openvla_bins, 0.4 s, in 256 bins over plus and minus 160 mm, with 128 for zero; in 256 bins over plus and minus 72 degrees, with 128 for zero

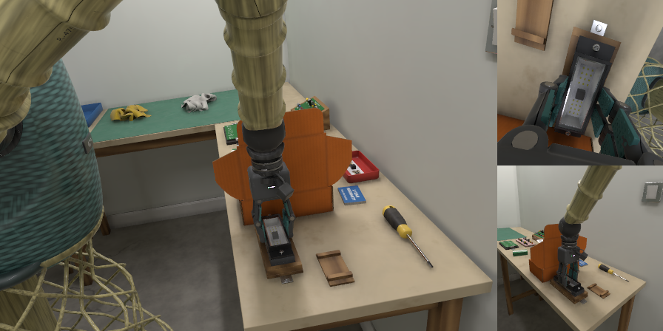R 57 137 853, 12 89 43, -98 16 -6, 47. Camera 549, -12 -90 -42

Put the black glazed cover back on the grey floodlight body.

128 128 128 128 128 128 135
